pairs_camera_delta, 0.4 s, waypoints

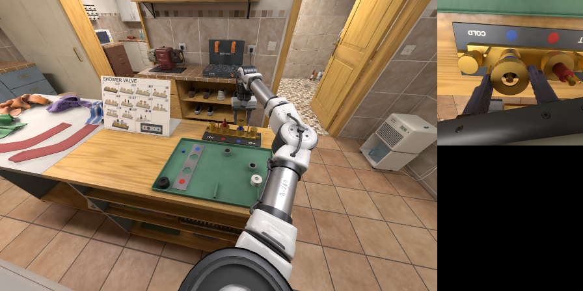R 117 -126 747, 1 74 68, -100 5 -5, 52. Base. Camera 1380, 0 -74 -67

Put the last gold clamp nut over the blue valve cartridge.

position x=+0 y=+7 z=+7 rotation rx=+0.2 ry=+0.1 rz=-0.1 grip=-10 | base forward=+0 left=+0 turn_left=+0.0
